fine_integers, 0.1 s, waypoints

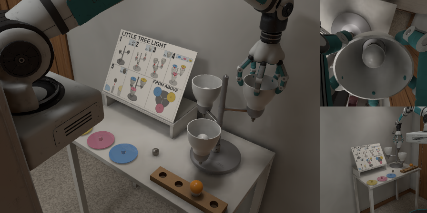R 689 -305 345, 0 0 -100, -72 -70 0, 105, tips 0 -62 147, 58 -19 146, 35 49 146, -35 49 146, -58 -19 146. Base. Camera -235 -526 845, 69 46 -55, 56 -83 0
68900,-30537,34507,-28929,12174,15,10522,0,-6152,14665,5799,-1870,14621,3537,4873,14633,-3548,4850,14611,-5801,-1864,14629,0,0,0

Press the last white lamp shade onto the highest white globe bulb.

68900,-30537,34707,-28941,12197,5,9276,0,-6159,14666,5809,-1876,14625,3500,4928,14639,-3598,4860,14666,-5857,-1865,14682,17,-46,0
